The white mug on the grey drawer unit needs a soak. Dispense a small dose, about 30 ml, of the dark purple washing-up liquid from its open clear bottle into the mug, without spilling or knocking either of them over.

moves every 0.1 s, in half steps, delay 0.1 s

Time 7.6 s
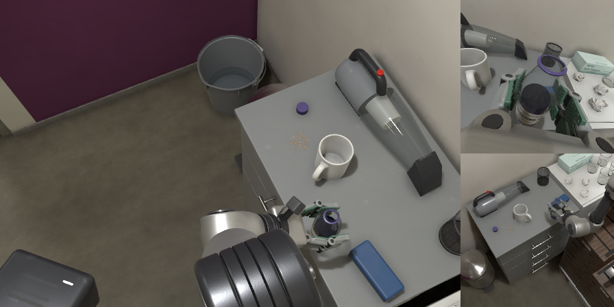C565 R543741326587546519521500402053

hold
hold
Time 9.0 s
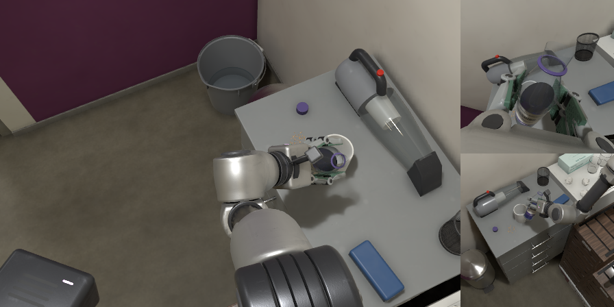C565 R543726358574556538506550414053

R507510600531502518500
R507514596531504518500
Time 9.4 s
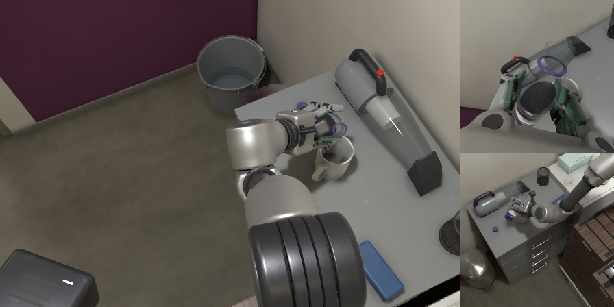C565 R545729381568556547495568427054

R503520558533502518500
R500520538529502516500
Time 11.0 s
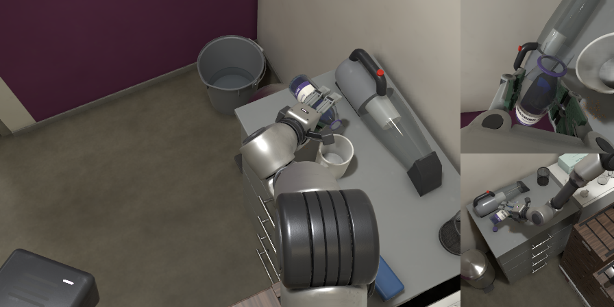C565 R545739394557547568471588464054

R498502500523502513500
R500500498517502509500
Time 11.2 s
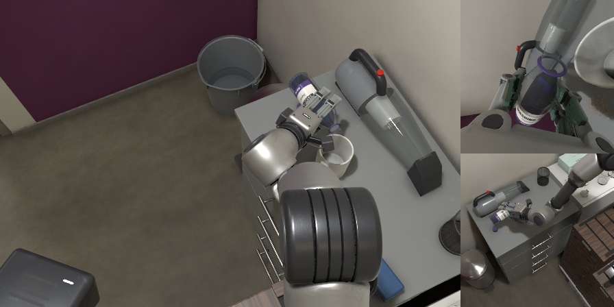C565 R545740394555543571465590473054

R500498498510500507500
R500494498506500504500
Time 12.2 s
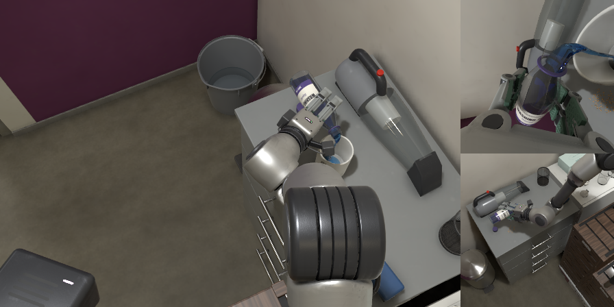C565 R545740394554540574461590479053

hold
hold
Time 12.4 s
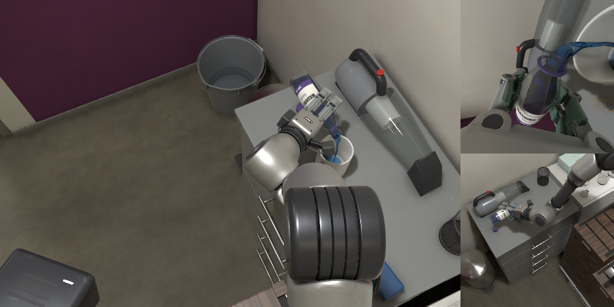C565 R545740394554540574461590479053

hold
hold
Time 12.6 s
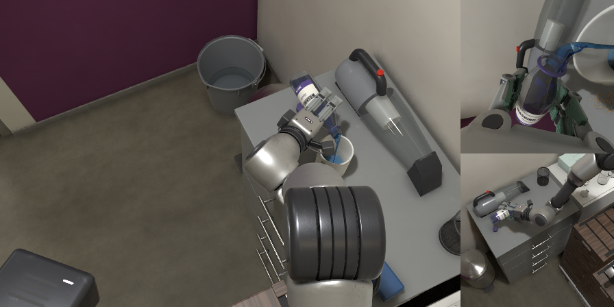C565 R545740394554540574461590479053

hold
hold
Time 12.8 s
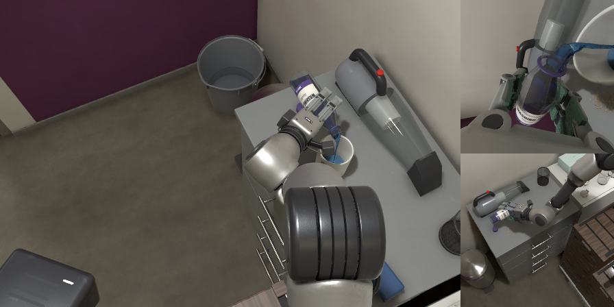C565 R545740394554540574461590479053

hold
hold
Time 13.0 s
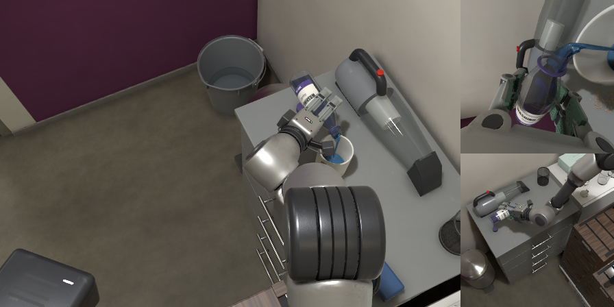C565 R545740394554540574461590479053

hold
hold
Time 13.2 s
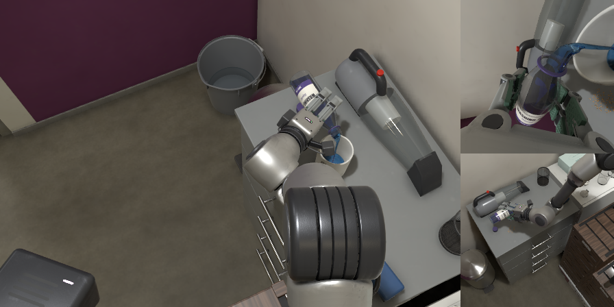C565 R545740394554540574461590479053

hold
hold
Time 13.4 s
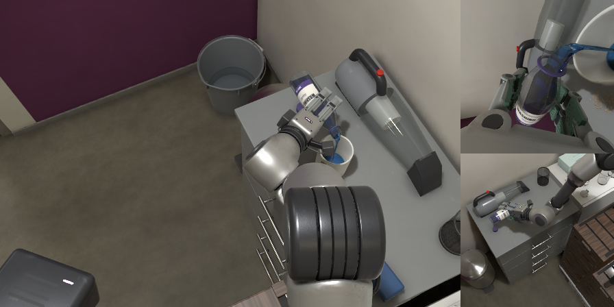C565 R545740394554540574461590479053

R500496498500500500500
R500494496494500496500
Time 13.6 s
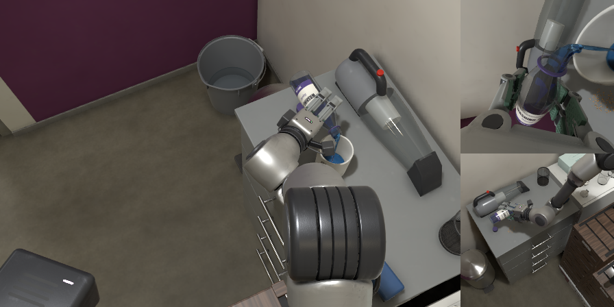C565 R545740394554540574461590479053

R498492496488498493500
R498490496485498491500
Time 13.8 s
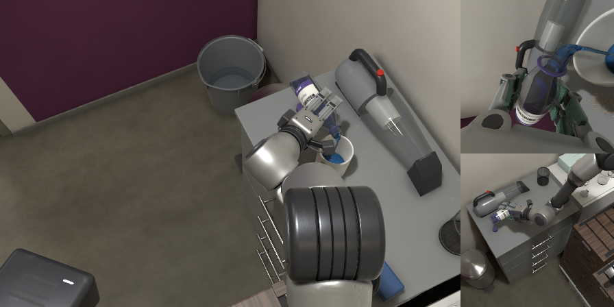C565 R545740394555542573463590476053

R500490494483498489500
R500484492479498487500
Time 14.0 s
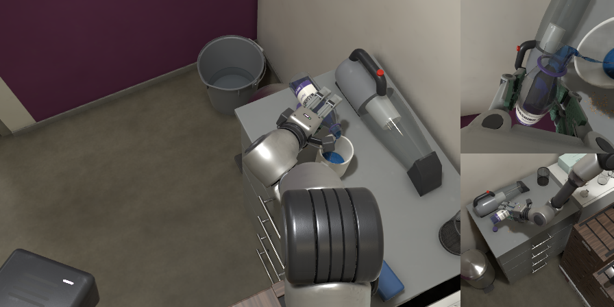C565 R545739394555544570467589470053

R497480490475496485500
R497480490477496485500
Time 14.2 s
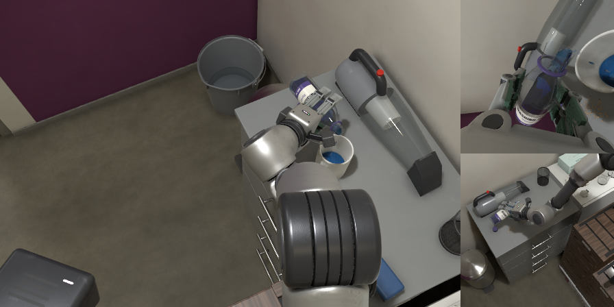C565 R545738393557548567472588462053

R500482492481498487500
R500488494490500493500
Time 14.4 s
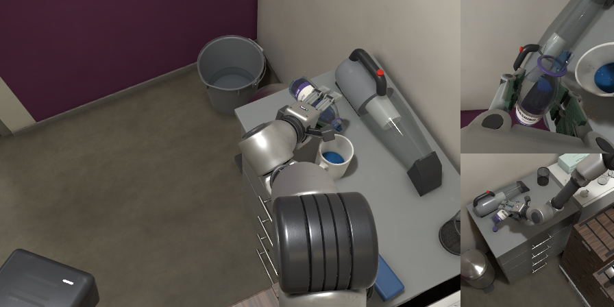C565 R545737393558549565476586455053

hold
R500494498500500500500
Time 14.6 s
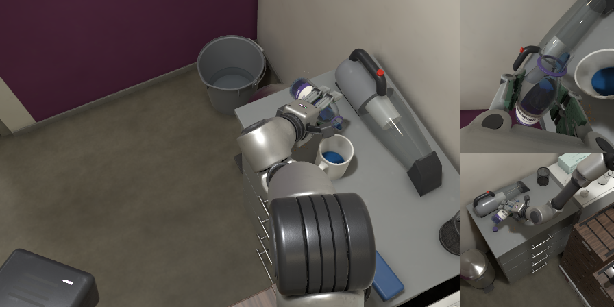C565 R545736392560551562479584451053

hold
hold
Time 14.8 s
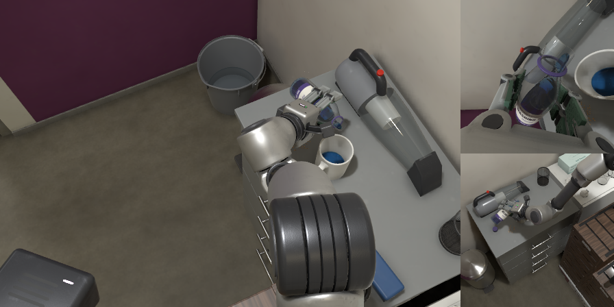C565 R545736393560551562479584450053

hold
hold
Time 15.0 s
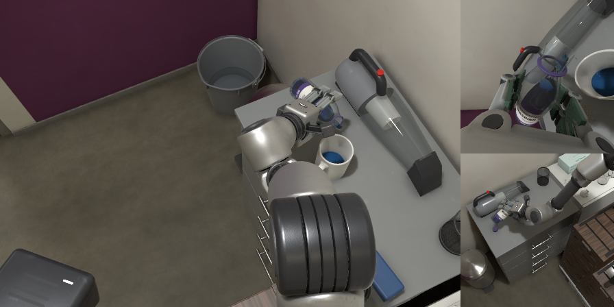C565 R545735393560551562479584450053

hold
hold
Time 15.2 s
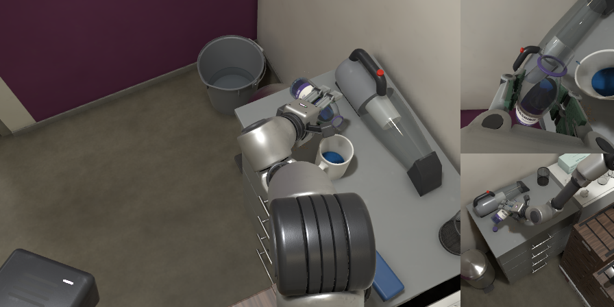C565 R545735393560551562479584450053

hold
hold
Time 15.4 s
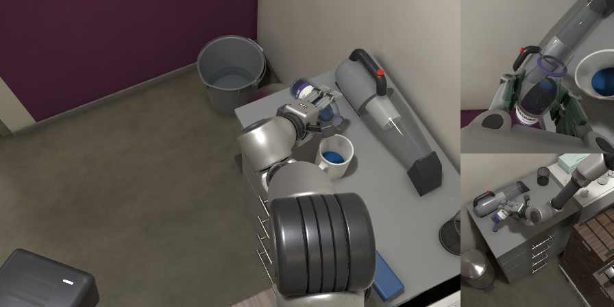C565 R545736393560551562479584450053

hold
hold
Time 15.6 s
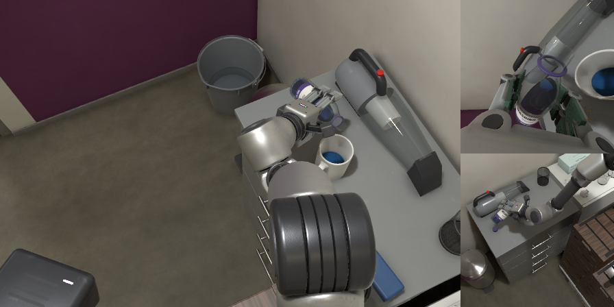C565 R545736393560551562479584450053

R498488492494498494500
R499482486483498489500
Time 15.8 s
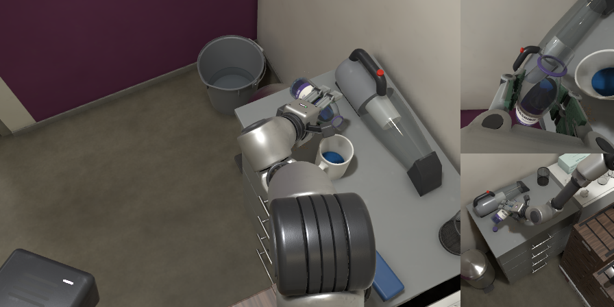C565 R545735392560551562480584450053

R499476474477498485500
R498472462473496483500
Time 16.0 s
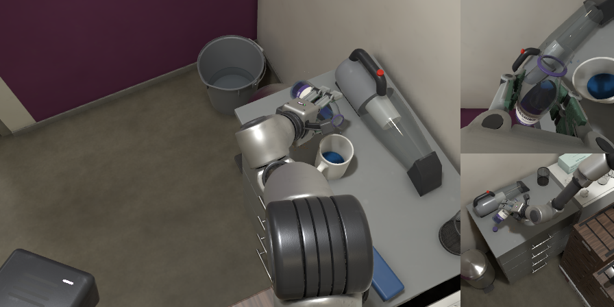C565 R545734391562553558485581443053

R495472444471496482500
R494474430471496482500
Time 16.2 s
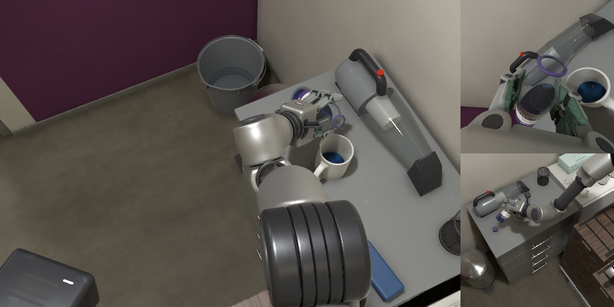C565 R545731386564555554491575434053

R492476416471496482500
R491478404471498482500
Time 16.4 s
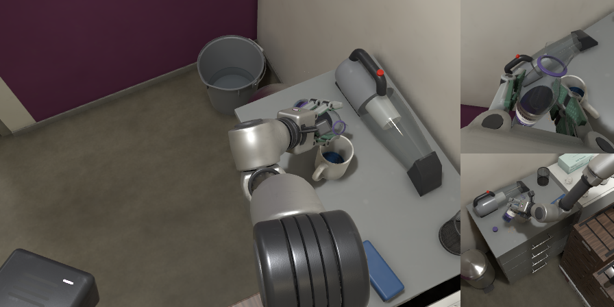C565 R544729378567556549497568426053

R491482398471498482500
R490486396471498482500
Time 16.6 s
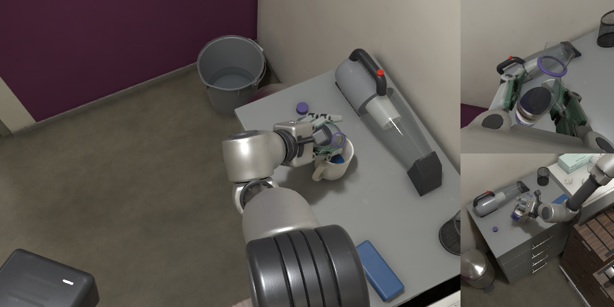C565 R543727368570556544503559419053

R492490396471498482500
R492496396471498482500
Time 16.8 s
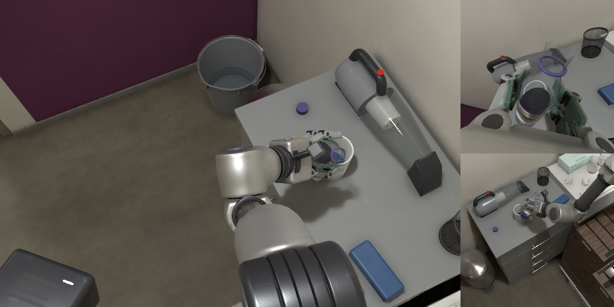C565 R542726357573556539508550413053

R493504400471498482500
R495510406471498482500
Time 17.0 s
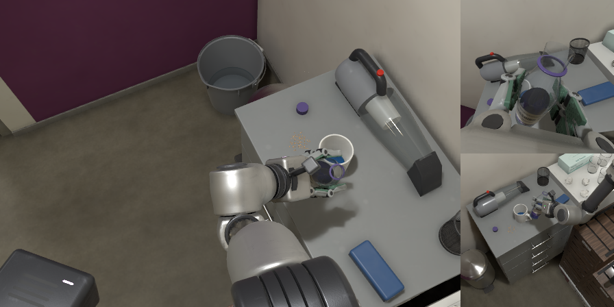C565 R542726346577555534512539409053

R500518418469496480500
R502528430469496480500
